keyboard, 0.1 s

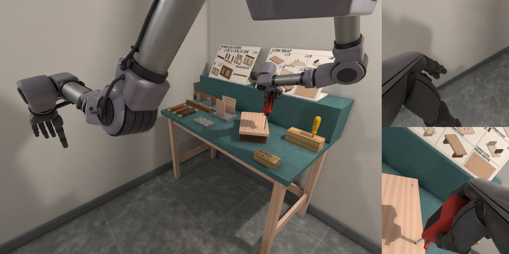R 417 406 1016, -3 100 5, 78 0 63, 36, tips 11 21 124, 23 70 125, 5 72 125, -12 43 56, -28 40 51. L -475 334 581, 0 100 0, 70 0 -72, 96, tips 15 12 123, 26 -105 124, 5 -106 125, -16 -106 122, -40 -102 103. Base. Camera 669, -2 47 88, 100 4 0

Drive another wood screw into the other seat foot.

R> f1 x15
